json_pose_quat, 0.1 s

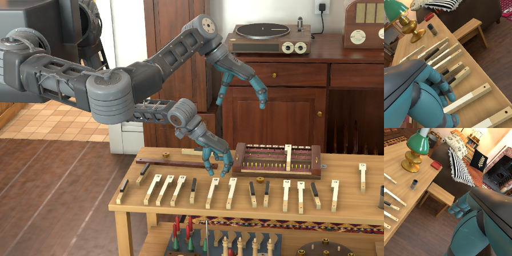R 587 -60 406, 0 0 -100, 100 0 0, 96, tips 15 -12 123, 21 106 124, 4 106 125, -13 107 122. L 487 137 88, 2 0 -100, -100 -3 -2, 20, tips 15 -29 125, 24 -64 125, 6 -65 126, -10 -40 66. Base. Camera 768 -1673 1019, -18 90 -39, 98 18 -4
{"right": {"position": [0.587, -0.060, 0.406], "rotation": [0.000, -0.707, -0.707, 0.000], "gripper": 0.096, "thumb": [0.015, -0.012, 0.123], "index": [0.021, 0.106, 0.124], "middle": [0.004, 0.106, 0.125], "ring": [-0.013, 0.107, 0.122]}, "left": {"position": [0.487, 0.137, 0.088], "rotation": [0.005, -0.716, 0.698, -0.007], "gripper": 0.020, "thumb": [0.015, -0.029, 0.125], "index": [0.024, -0.064, 0.125], "middle": [0.006, -0.065, 0.126], "ring": [-0.010, -0.040, 0.066]}, "base": [0.000, 0.000, 0.000]}

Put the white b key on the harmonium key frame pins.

{"left": {"position": [0.470, 0.116, 0.066], "rotation": [0.002, -0.715, 0.699, -0.004]}}
